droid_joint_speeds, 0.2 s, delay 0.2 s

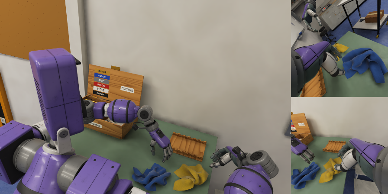R joints 138 97 -87 76 129 -79 -5, 425 -500 182, 0 64 -77, 100 -1 0, 30, tips 15 25 124, 21 69 125, 4 69 125, -12 69 121. L joints 126 -9 -87 66 110 -61 -30, 446 -260 91, -1 -1 -100, 21 98 -1, 43, tips 14 -17 124, 23 -76 126, 4 -74 126, -12 -74 122. Torso joints 331. Base. Camera -280 -447 787, 83 32 -46, 39 -92 6

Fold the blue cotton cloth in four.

[0.00, 0.00, 0.00, 0.00, 0.00, 0.00, 0.00, 0.69, 0.000, 0.000, 0.000, 0.000, 0.000, 0.000, 0.000, 0.000, 0.000, 0.000, 0.000, 0.000, -0.11, 0.00, -0.05, -0.01, -0.08, 0.07, 0.00, 0.52, 0.005, -0.005, 0.001, -0.004, 0.006, -0.001, 0.000, 0.000, 0.000, 0.000, 0.000, 0.000, 0.000, 0.000, 0.000, 0.00]
